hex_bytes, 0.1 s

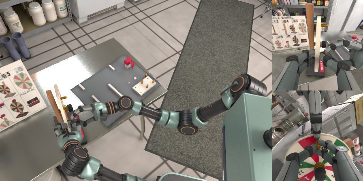R -204 871 455, -92 -4 -38, -16 -87 46, 0, tips 0 -9 144, 12 9 147, -12 -3 142. L -224 855 418, -35 49 80, 92 0 40, 6, tips 0 11 145, 12 -12 147, -12 -12 147. Base. Camera 1127, 6 81 58, 100 -8 0

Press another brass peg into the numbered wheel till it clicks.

7FF7F77F9800800800FFF800800800800800800800800800800800800800800800FFF800878843800787849800786849800800800
